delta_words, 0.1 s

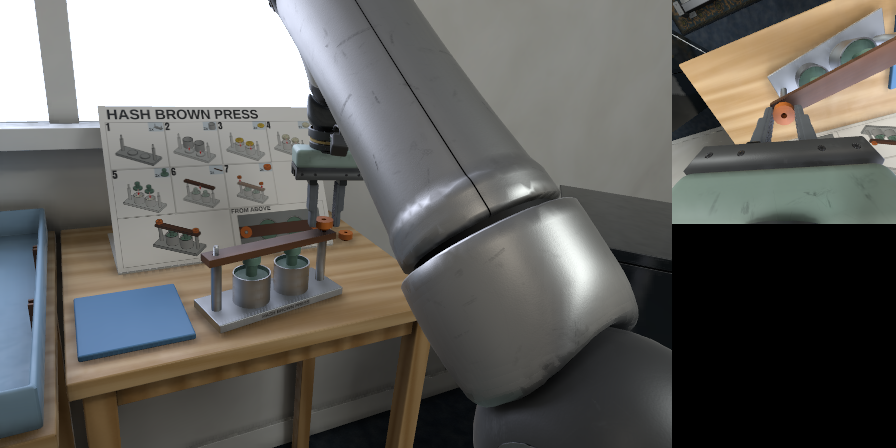R 3 292 785, 0 100 0, -97 0 -25, 29. Base. Camera 421, 3 36 93, 100 -8 0

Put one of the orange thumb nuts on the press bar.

R down 1 away 1 cw 1 close 29
